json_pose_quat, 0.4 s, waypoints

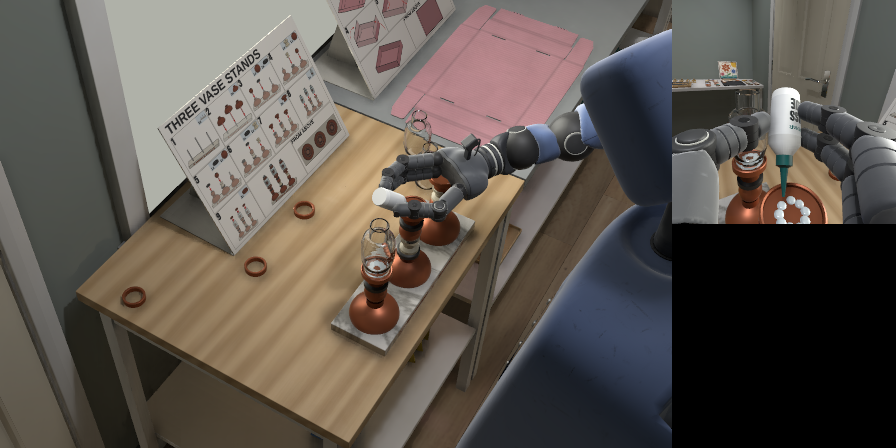R 570 -145 251, 21 98 0, 98 -21 1, 25, tips 0 -24 176, 15 23 178, -15 23 178. Base. Camera -178 660 1399, 50 -45 -74, -66 -75 1
{"arm": {"position": [0.570, -0.145, 0.251], "rotation": [0.443, -0.549, -0.448, -0.550], "gripper": 0.025, "thumb": [0.000, -0.024, 0.176], "index": [0.015, 0.023, 0.178], "middle": [-0.015, 0.023, 0.178]}, "base": [0.000, 0.000, 0.000]}

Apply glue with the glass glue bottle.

{"arm": {"position": [0.558, -0.206, 0.251], "rotation": [0.277, -0.450, -0.608, -0.593], "gripper": 0.010, "thumb": [0.000, -0.016, 0.173], "index": [0.015, 0.017, 0.176], "middle": [-0.015, 0.017, 0.176]}, "base": [0.000, 0.000, -0.001]}
